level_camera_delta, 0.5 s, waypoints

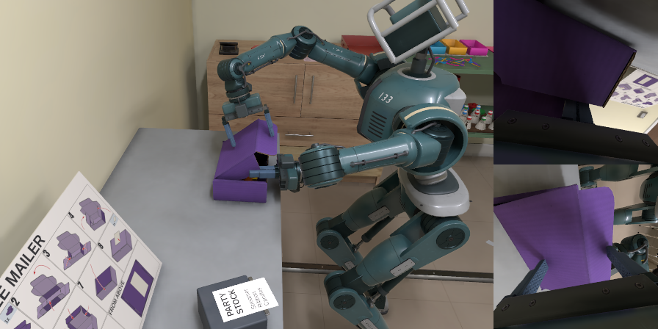R 24 588 1076, 31 94 -18, 95 -31 -1, 110. L 27 647 975, -100 0 -6, 6 11 -99, 2. Base. Camera 739, 1 54 84, 100 -1 0

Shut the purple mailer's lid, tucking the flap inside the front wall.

R482524500500502506496 L500499502498500499498 B500500500
